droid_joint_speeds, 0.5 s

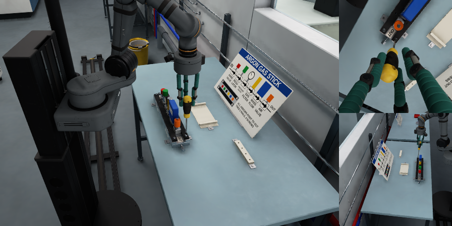R joints -36 52 4 123 -17 62 -38, 443 20 225, 2 -1 -100, -9 100 -1, 37. Torso joints 788. Base. Camera 384 -911 846, -1 81 -59, 100 1 0

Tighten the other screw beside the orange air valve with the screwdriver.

[0.24, -0.32, -0.08, 0.09, 0.01, -0.01, -2.16, 0.78, -0.001, 0.000, 0.000, 0.000]
